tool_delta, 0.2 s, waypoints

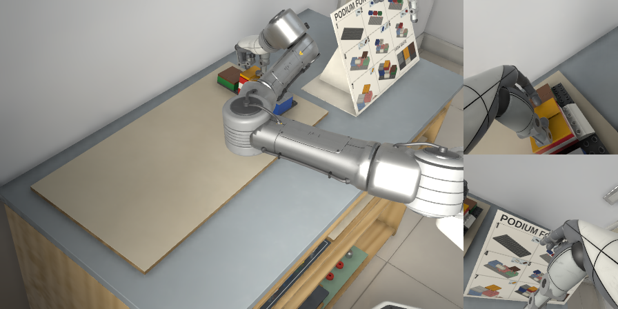R 491 680 1389, 0 100 0, -54 0 84, 104, tips 9 -10 133, 25 112 135, 7 113 135, -11 113 131. L 137 893 1362, 6 99 9, 74 2 -67, 13, tips 16 -31 122, 18 -72 124, 7 -48 68, -11 -47 60. Base. Camera 979, 6 66 75, 100 -9 0

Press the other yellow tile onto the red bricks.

R500500500 L501500496500500500502t500502500i500498500m500500500r500500500 B500500500
